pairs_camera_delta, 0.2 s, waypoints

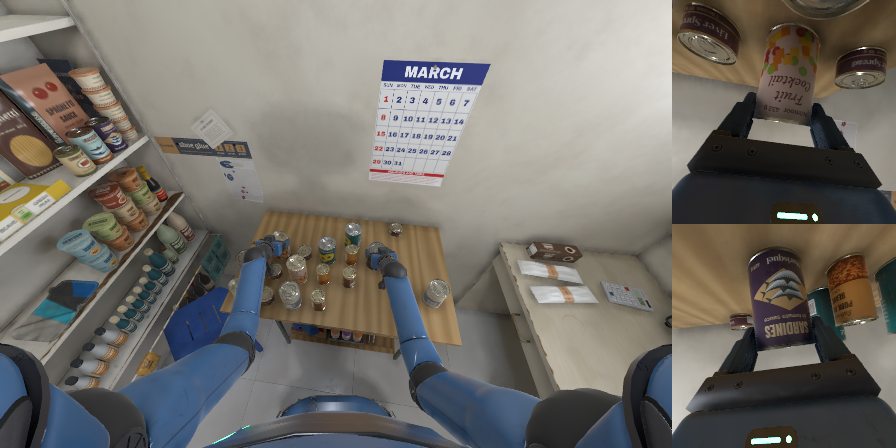R 171 116 976, -7 -19 98, -100 7 -6, 74. L -247 73 1007, 10 -18 98, -99 -9 8, 74. Base. Head 0 49. Camera 903, 0 -66 -75

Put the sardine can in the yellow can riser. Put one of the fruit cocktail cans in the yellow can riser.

R: position x=+0 y=-6 z=-6 grip=-10 | L: position x=+0 y=-8 z=-10 rotation rx=+0.0 ry=+0.0 rz=-0.1 grip=-10 | base forward=+0 left=+0 turn_left=+0.0
